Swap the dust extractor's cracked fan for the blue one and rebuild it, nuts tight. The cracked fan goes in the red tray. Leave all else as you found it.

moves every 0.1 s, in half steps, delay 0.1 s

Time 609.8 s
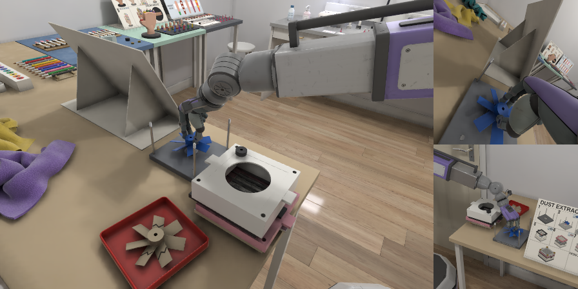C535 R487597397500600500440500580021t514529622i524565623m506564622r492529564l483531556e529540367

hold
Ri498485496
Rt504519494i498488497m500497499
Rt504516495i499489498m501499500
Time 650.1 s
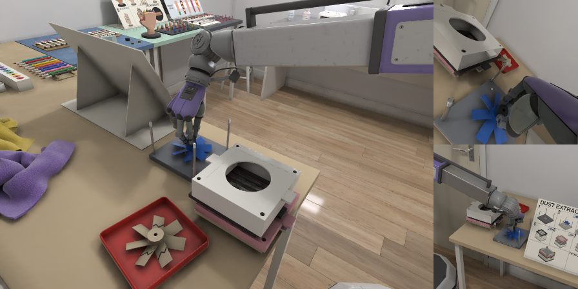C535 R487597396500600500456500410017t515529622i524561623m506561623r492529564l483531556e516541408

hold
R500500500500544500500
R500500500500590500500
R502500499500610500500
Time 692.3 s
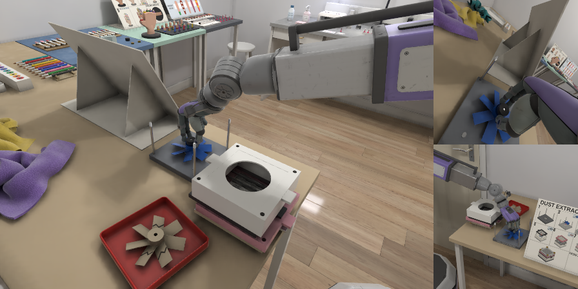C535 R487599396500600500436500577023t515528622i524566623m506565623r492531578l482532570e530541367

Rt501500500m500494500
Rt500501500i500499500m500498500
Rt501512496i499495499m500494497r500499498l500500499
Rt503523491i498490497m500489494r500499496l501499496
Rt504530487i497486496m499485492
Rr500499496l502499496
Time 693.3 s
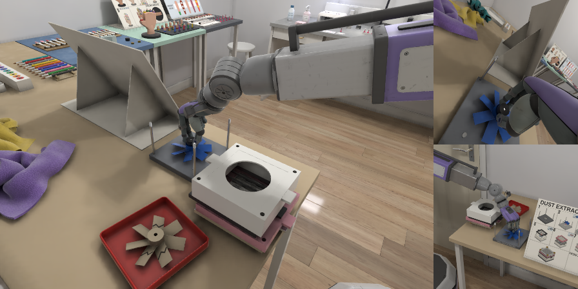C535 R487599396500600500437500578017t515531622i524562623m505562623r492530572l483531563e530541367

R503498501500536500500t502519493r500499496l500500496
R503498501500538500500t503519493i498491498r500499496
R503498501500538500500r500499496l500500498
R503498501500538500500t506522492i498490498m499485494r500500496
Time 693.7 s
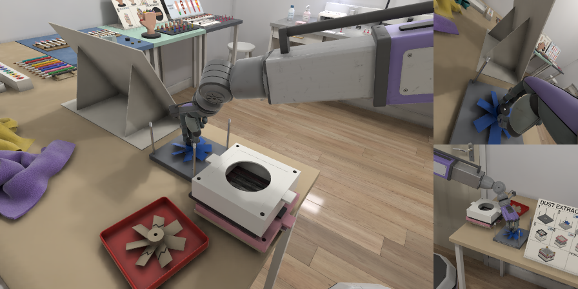C535 R487599396500600500459500591017t511531621i524561623m507564623r492529567l483531558e525541364

R504498502500538500500t508525490i498489497m499483493l501500499
R505498501502536499500t510527488i498489497m499481492
R507498500501524497500t511528488i498490497r500501497
R507498500499510498500t512527488m497480491
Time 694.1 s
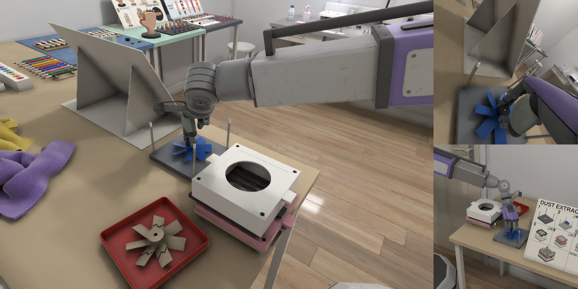C535 R486599396500600501484499599016t509531621i524559622m508565624r492529565l484531556e518542361

Rt513527488
hold
R505498501500502500500t513527488i497489497m501483492l500500501
R504498502500512500500
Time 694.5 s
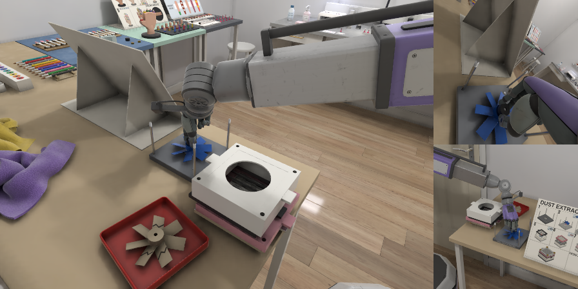C535 R487599396500600500486500599014t511532621i525560622m504563623r492529564l483531556e517542361

R503498501499522498500
R503498501499528498500
R503498501500528500500
R504498500500518500500t515527487i496489496m498482491
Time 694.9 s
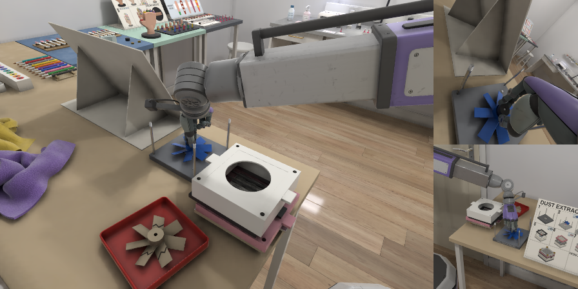C535 R487599396500600500501500600014t510532621i526559622m507563623r492529564l483531556e514542361

hold
hold
Rt517527487i495488496
Rt513521492i497491498m500486494r500500499
R505496501498498501500t505507498i499497499m500495498
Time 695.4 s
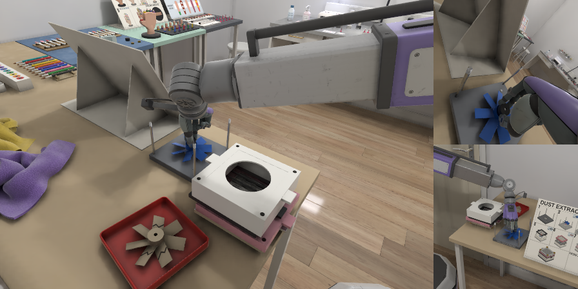C535 R486599396500600500505500600014t510533621i525560622m505564623r492529564l483531556e512542360

R505496501498490501500t499500500i501500500m501500500r499500500l500500499
R505496501500456500500t499499500m499500500r499500500l500500499
R505498501500422500500i500501500m500501500r500500499l500500501
R504498500500404500500t500500499i500502500r501500500l500500501
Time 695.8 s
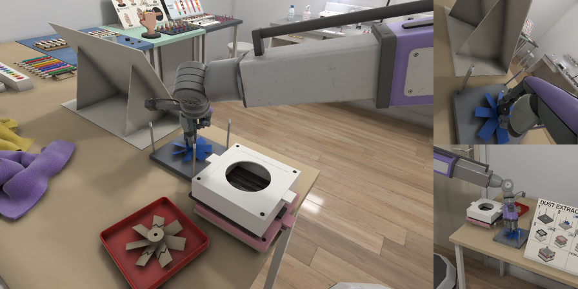C535 R487599396500600500484500599018t510530621i526561623m505565624r492529564l483531555e520541362

R503500501500406500500t500498499i500505500m500503499
R503498501499438503500t502493499i500511500m500506499r500500503l500500502
Rt503493500i499512499r499499506l500500508
Rt504496501i498505499m501503500r499501509
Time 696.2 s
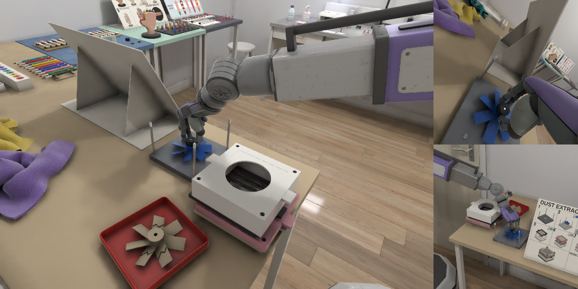C535 R487599396501600500437501578025t510528621i526567623m505568623r493529564l482531557e529541367

R501498502501500502500i498499500m501500500r499501508
Rt502501501r499502506l501500505
Rr499502505l500502507
Rt501501500m500499500
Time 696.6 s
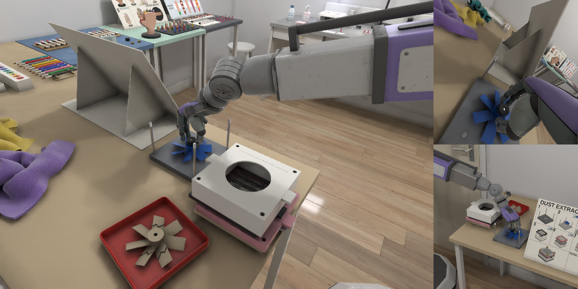C535 R487599396500600500436500577032t514524622i524571623m506571623r491530575l483531566e530541367

Rt501505500i499497500m500495500
Ri499494500
Rm500495500
Rt500504500i500494499m500495500
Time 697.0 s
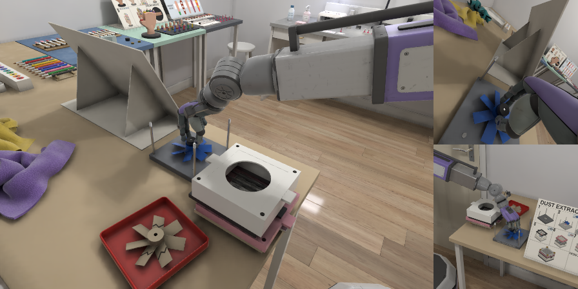C535 R487599396500600500436500577025t515527622i524568623m506567623r491532578l482532570e530541367

Rt500499500i500494499m500495500
Ri500497500m500495500
Rt501510497i499496499m500496498r500499498l501500500
Rt502521493i498491498m499491496r500499496l501499497
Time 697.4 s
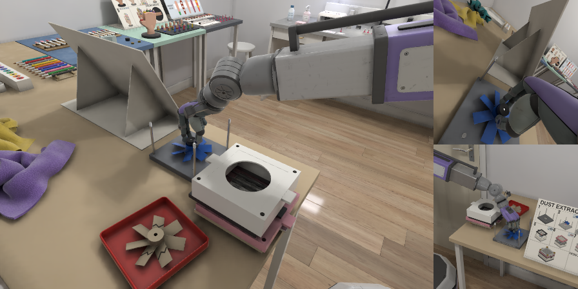C535 R487599396500600500436500577021t515527622i524563623m506563623r491532578l482532570e530541367

Rt503529488i498486496m499487493l501499496
Rt503527489r500499496l501499496
Ri498485496m500486494r500499496l502500496
R503496501500502500500r500499496l502500496
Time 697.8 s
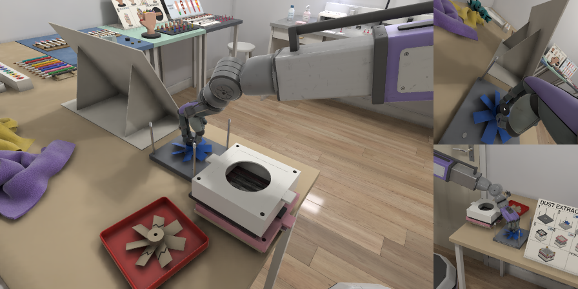C535 R487599396500600500436500577017t516530621i524562623m506563622r491531575l483531566e530541367

R502498499500514500500t501519493i498489497m500490496r500499496l501500496
R502498499500528500500t501520492r500499496l500499496
R503498501500536500500t501523491i498488497m499488495r500499496l500499496
R503498501500538500500t503525490i498486496m498486494r500499496l500500497
